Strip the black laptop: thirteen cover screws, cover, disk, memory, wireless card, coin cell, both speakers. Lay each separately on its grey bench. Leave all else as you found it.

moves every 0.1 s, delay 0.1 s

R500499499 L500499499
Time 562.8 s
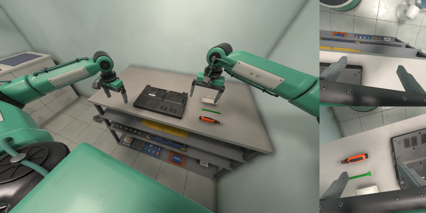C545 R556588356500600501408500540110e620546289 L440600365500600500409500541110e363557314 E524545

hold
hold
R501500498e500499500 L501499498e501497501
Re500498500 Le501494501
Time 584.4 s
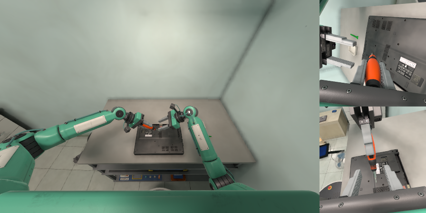C546 R501640348419558499499499600050e575648270 L486645347576565501435576499026e370598290 E500546

R503497499
hold
hold
R507501499500500501500 L501499500503502502500
R514503499500500503500 L503499501506506505500
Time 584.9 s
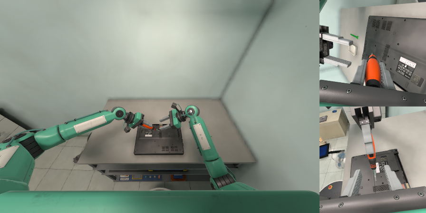C546 R502639348419558499498499600050e576648269 L486645347576565501435576500026e370598291 E500546

R526508499500500507500e509503487 L505498501510511510500
R536511499500500510500e512504482 L507498502513515514500
R543513499500500512500e515503481 L509498503515518517500
R546514500500500512500e516502484 L509500503515520518500
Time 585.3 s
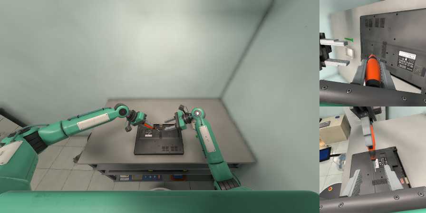C546 R514643349413549499498499600050e582649262 L488645348565576499426563524026e375594299 E500546

R547514500500500512500e515500487 L509501503514521518500
R546514499500500512500e514499490 L509501503513522518500
R545514499500500512500e513498493 L509501503511522518500
R546514499499500513500e512498497 L509502502510523518500
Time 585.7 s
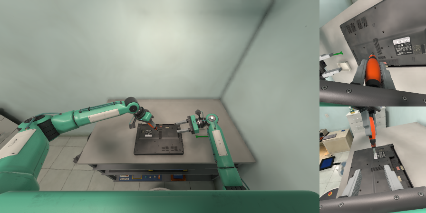C546 R534650349405532499499499600050e588649257 L491646350542591499426534559026e386588311 E500546

R544513500500500512500e512497501 L510503503508524517500
R539512499500500510500e510496504 L510504503506525517500
R529508499500500507500e509496505 L510505502504524517500
R518504499500500505500e511496504 L509504502503522516500
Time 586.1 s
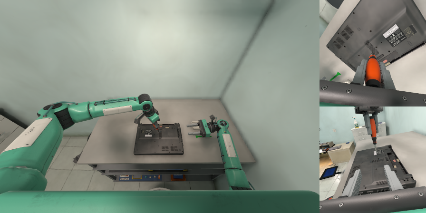C546 R552656349401515499499500600050e592648257 L495648351516599499447510584026e401582322 E500546

R508501499e509497503 L506503501502516512500
L503501500502510507500
L501501498501505503500
hold
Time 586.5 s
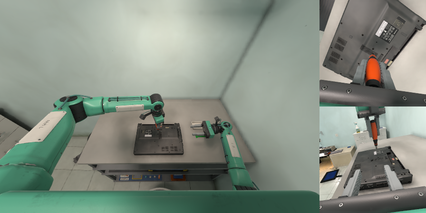C546 R555657349401512499499499600050e594647257 L497650352500600500466500594026e409579326 E500546

hold
hold
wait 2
R498499499
R497499499
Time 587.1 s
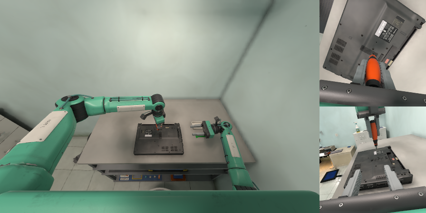C546 R555657349401512499499500600050e595647257 L498650352500600500466500594026e409579326 E500546

hold
hold
hold
L499499499500512500500
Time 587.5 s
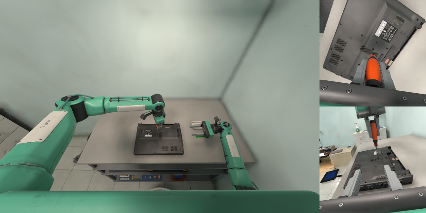C546 R555657349401512499499500600050e594647257 L498650352500600500466500594026e409579326 E500546

L499500499500525500500
L499501500500539500500e503492503
L500501499500550500500
L500501499500555500500
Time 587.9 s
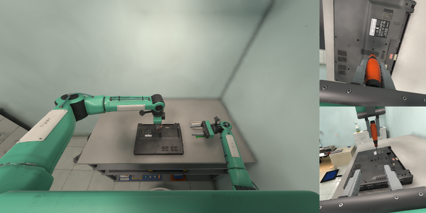C546 R555657349401512499499500600050e594647257 L498650352500600499520501598026e410577327 E500546

L500502499501556500500e504492503
L499502499501557500500
L499501498500556500500
L500501498500556500500
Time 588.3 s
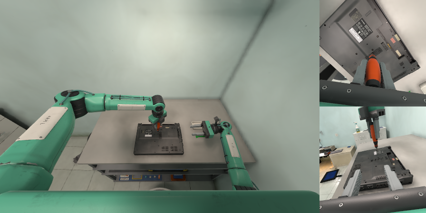C546 R555657349401512499499499600050e594647257 L498652352500600500587500550026e411574327 E500546

L500501499500557500500e502492502
L499502499500557500500
L500501499500556499500
L499502498500556500500e503494502
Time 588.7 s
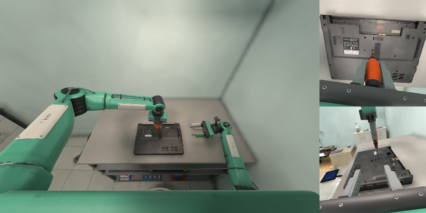C546 R555657349401512499499500600050e594647257 L498653352500600500595500469026e412571328 E500546

L499503498500555500500
L499505499500545500500
L499505499500532500500
L499503499500518500500
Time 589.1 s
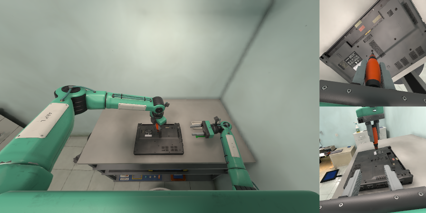C546 R555656349401512499499500600050e594647257 L498655352500600500556500417026e413570329 E500546

L499501499
hold
hold
hold
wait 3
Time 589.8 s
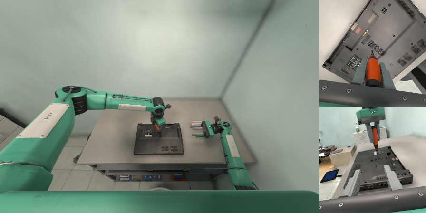C546 R555656349401512499499500600050e594647257 L498655352500600500551500414026e413570329 E500546

hold
L499502499
L499506499
L499506499
L499503500
L499503499
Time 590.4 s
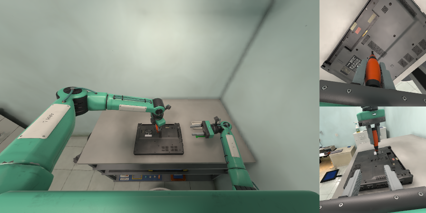C546 R555656349401512499499500600050e594647257 L498658352500600500551500414026e413571329 E500546

L499504499500496499500
L499504498500476499500e500505499
L499504499500453500500e501507499
L499504499500441500500e500510498
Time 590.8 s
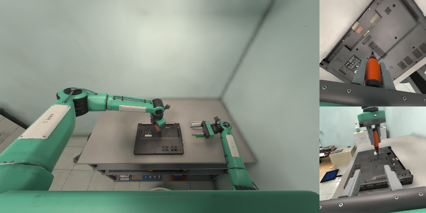C546 R555657349401512499499499600050e594647258 L498658352500600500570500429026e413572329 E500546

L499504499500439500500e499512497
L499504499500440500500e499512497
L499504499500439500500e498511497
L499504499500439500500
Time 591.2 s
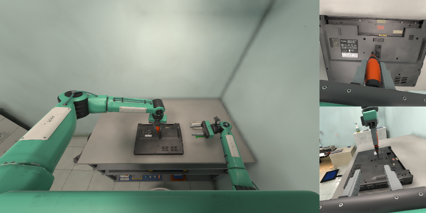C546 R555657349401512499499499600050e594647258 L498658352500600500600500509026e412576328 E500546

L499504499500439500500
L498504499500439499500
L498504499500438499500e496513495
L499504498500439500500
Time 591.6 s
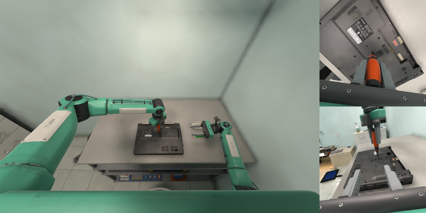C546 R555657349401512499499499600050e594647258 L498658353500600500555500584026e411581326 E500546

L499504498500439500500
L499504498500439500500
L499504499500439500500e500515495
L499504499500439500500e500514495
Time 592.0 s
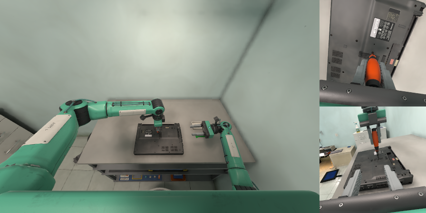C546 R555657349401512499499499600050e594647258 L498658352500600500469500595026e410587324 E500546

L499504498500439499500e499515494
L499504498500439499500e499516493
L499504499500438500500e501518493
L499504499500439500500e501518493
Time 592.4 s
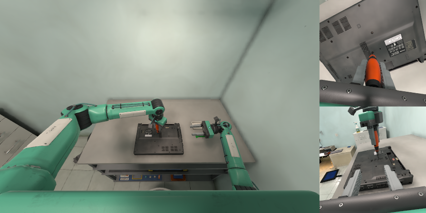C546 R555657349401512499499499600050e594647258 L498658352500600500406500535026e410592322 E500546

L499504499500439500500e501518492
L499504499500439500500e502519491
L499504499501439500500e503520491
L499504498501439500500e503520490
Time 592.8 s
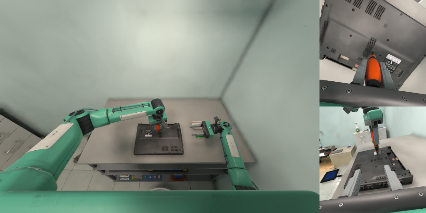C546 R555657349401512499499499600050e594647258 L498658352500600500414500449026e411599319 E500546

L499504499500439500500e504520490
L499504499500439500500e505520490
L499504499500443500500e505519490
L499504499500463500500
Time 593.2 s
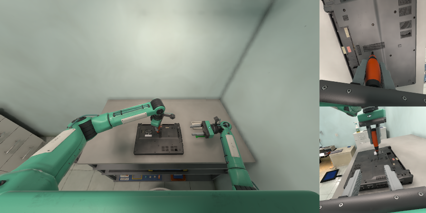C546 R555657349401512499499499600050e594647258 L498658352500600500485500401026e412607315 E500546

hold
hold
hold
L499500499
L499498499501503500500
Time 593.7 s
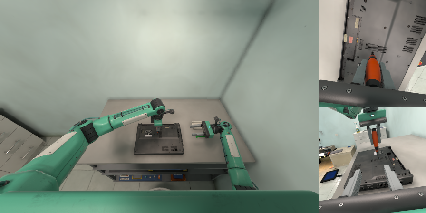C546 R555657349401512499499499600050e594647258 L498658352500600500507500400026e413608314 E500546

L499497498501524500500
L499497498500547500500
L499498498500558500500e496480511
L499498499500559500500
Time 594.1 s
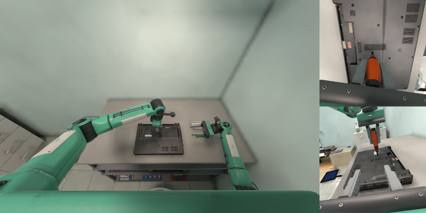C546 R555657349401512499499500600050e594647257 L498657352500600500461500408026e411603317 E500546

L499498500500560500500
L499499499499560500500e498483508
L499499499499559500500
L499499500500560500500
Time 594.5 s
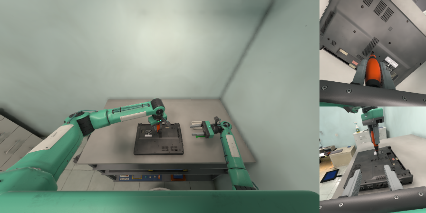C546 R555656349401512499499500600050e594647257 L498657352500600500404500472026e410595320 E500546

L499499499500560500500e499485506
L499499499500560500500
L499498500500559500500e501483507
L499499499500559500500
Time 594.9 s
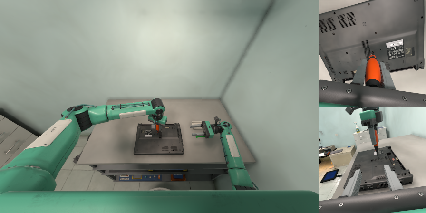C546 R555657349401512499499499600050e594647257 L498658352500600500418500557026e410589323 E500546

L499499499500560500500
L499499499500560500500e502487505
L500499500500561500500
L500499500500561500500
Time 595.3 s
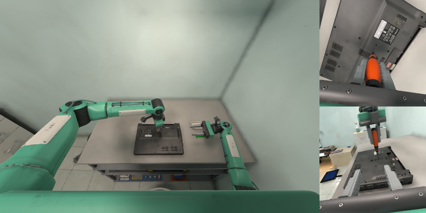C546 R555657349401512499499499600050e594647257 L497658352500600500493500600026e410583325 E500546

L500499499500560500500e502489504
L499498499500560499500
L500499498500560499500
L500499499501560500500e504489504
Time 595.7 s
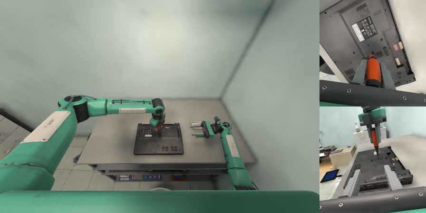C546 R555657349401512499499500600050e594647257 L497658352500600499574500567026e411579326 E500546

L500499499501560500500
L500499499500561500500
L499499498500560500500e504491503
L499499499500559500500
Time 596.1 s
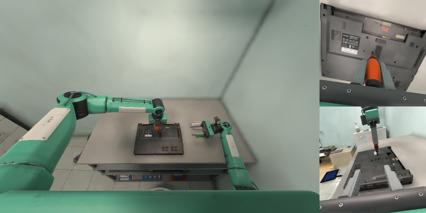C546 R555657349401512499499500600050e594647257 L498658352500600500599500484026e412574328 E500546

L500498499500560500500
L499500498500556500500
L499502499500536500500e504496502
L499505499500509500500
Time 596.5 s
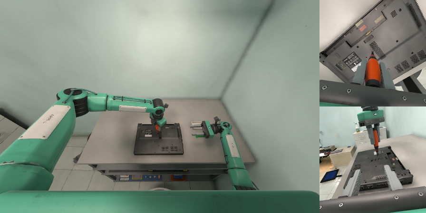C546 R555657349401512499499500600050e594647257 L498658352500600500555500417026e413572328 E500546

L499504499500477500500
L499504499500452500500
L499504499500441499500
L498504499500439499500e498511497
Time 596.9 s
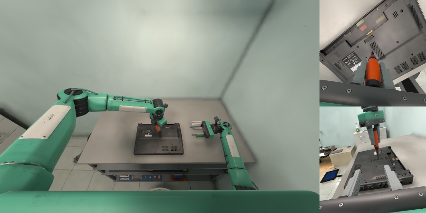C546 R555657349401512499499499600050e594647258 L498658352500600500584500446026e412574328 E500546

L498504499500439500500e498510497
L499504499500438500500e499512497
L499504499500438500500e500513497
L498504499500438500500e498513496
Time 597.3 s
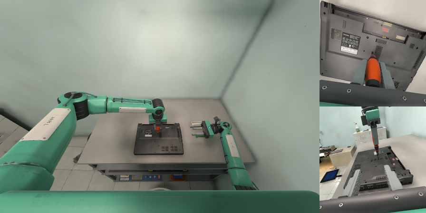C546 R555657349401512499499499600050e594647258 L498658352500600500595500531026e412578327 E500546

L498504499500438500500e499514496
L498504498500438500500e500515496
L498504498500438500500e499515495
L498504498500438500500e500516495
